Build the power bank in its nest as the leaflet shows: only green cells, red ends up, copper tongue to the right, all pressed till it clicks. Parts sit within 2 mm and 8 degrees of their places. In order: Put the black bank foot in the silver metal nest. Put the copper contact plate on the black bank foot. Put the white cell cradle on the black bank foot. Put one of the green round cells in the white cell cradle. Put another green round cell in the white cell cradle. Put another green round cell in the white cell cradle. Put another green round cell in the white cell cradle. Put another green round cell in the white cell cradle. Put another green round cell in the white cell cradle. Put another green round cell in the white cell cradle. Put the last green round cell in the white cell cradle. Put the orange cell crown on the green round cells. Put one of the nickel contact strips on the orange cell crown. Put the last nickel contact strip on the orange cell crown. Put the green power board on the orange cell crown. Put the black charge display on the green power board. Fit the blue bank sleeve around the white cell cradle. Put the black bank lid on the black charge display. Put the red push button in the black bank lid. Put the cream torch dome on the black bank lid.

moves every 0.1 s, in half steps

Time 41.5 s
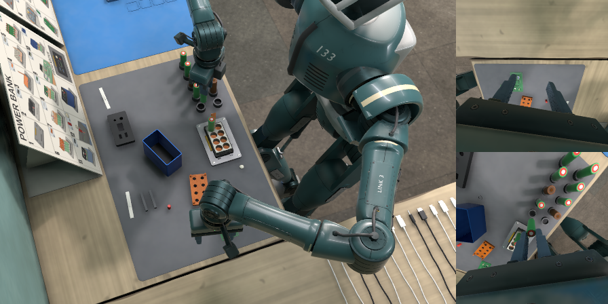C561 R502826473500600500541500591017e483754545 L507826372500600500401500487062e579768347

R527430462e507460463
R539456448
R546482436
R544506441
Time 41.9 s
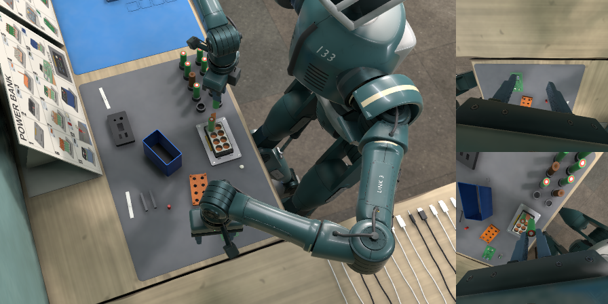C561 R511818461500600501541500591017e484748532 L507826372500600500401500487062e579769347

R533526458
R518548477
R506566492
R501560498e494526486
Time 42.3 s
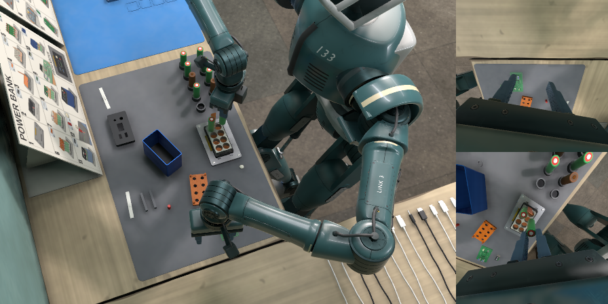C561 R514829457500600501541499591017e483753522 L507826372500600500401500487062e579769347

R500544500e496516489
R500522500
hold
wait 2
R500500500
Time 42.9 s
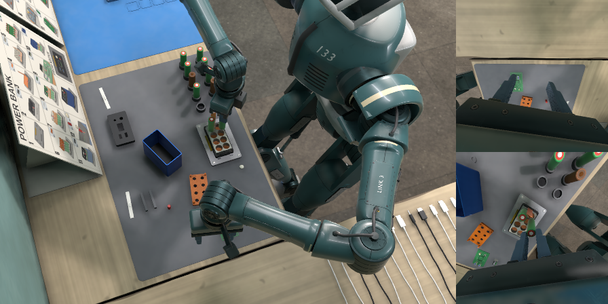C561 R514834457500600500541500591017e482755520 L507826372500600500401500487062e579768347

hold
hold
R490504506
R482510509
R488516507
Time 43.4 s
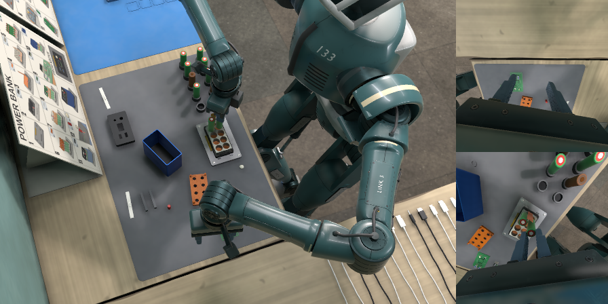C561 R512835458500600500541500591017e482756522 L507826372500600500401500487062e579768347

R495518502
R499524502
R500528500
R500516500
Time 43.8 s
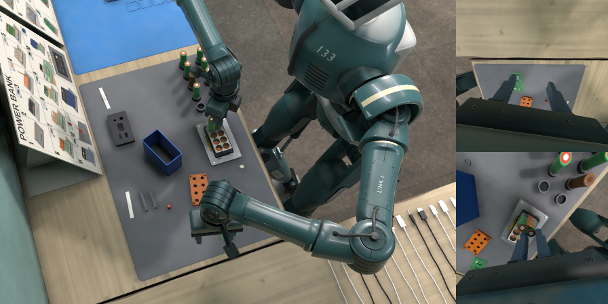C561 R511840458500600500541500591017e481759522 L507826372500600500401500487062e579768347

R500504500
hold
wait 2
R500502500500500500510
R500500500500500500509
